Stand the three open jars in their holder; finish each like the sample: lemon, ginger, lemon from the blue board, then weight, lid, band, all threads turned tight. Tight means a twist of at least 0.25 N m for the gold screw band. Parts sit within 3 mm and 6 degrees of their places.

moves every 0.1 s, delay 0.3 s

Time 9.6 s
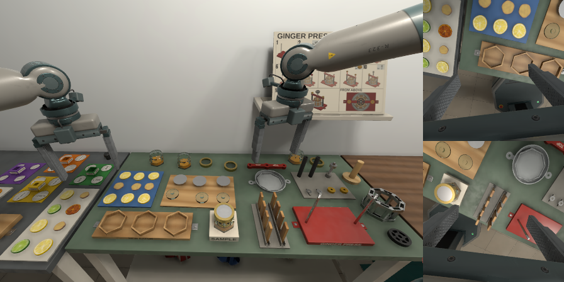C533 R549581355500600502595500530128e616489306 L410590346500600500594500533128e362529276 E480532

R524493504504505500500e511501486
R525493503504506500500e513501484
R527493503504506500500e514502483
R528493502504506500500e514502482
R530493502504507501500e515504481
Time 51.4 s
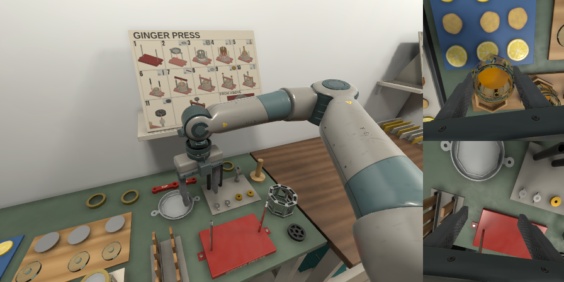C533 R492614342500600500588500547093e575538354 L333631273499600500592500540068e337557190 E480532

L507507473
L505507481500503500500
L503505489
hold
L502500498
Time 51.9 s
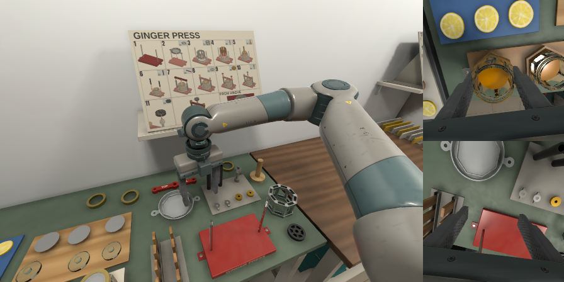C532 R491614343500600500588500547093e575538355 L336633257499600501594500535068e342559173 E480532

hold
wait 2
L501499499
L501501499
L501503499
L501505500
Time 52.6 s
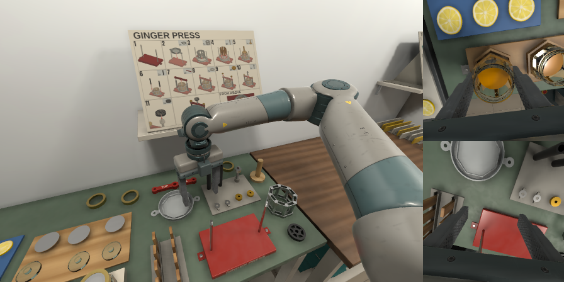C533 R491614343500600500588500547093e575538355 L336635255500600501594500534068e343559170 E480532

L501505500
L501505500
L501505499
L501505499
L501505499
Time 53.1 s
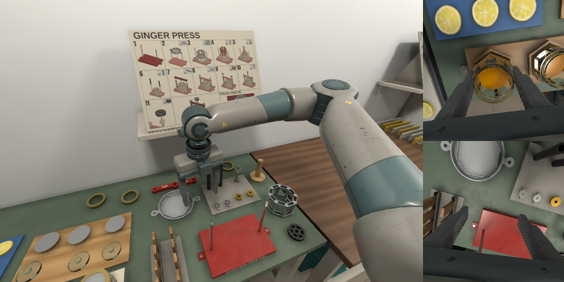C533 R491614343500600500588500547093e575538355 L336637255500600500594500534068e343559170 E480532

L501505499
L501505499
L501505499
L501504500
hold
